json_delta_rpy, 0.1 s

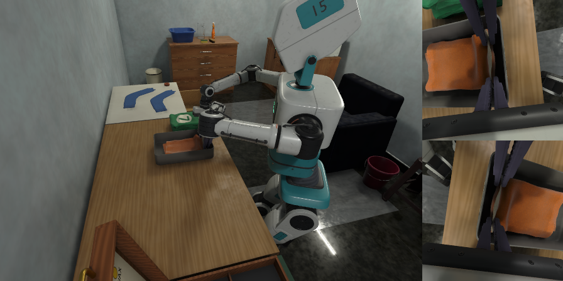R 504 -194 831, 4 24 -97, 86 49 16, 8. L 456 -97 831, 23 -9 -97, -86 -48 -16, 7. Base. Camera 201 884 1592, 18 -79 -58, -97 -24 2

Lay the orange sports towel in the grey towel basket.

{"right": {"position": {"x": 0.9, "y": 1.0, "z": 0.1}, "grip": 0.18}, "left": {"position": {"x": 0.0, "y": 0.9, "z": -0.1}, "grip": 0.17}}
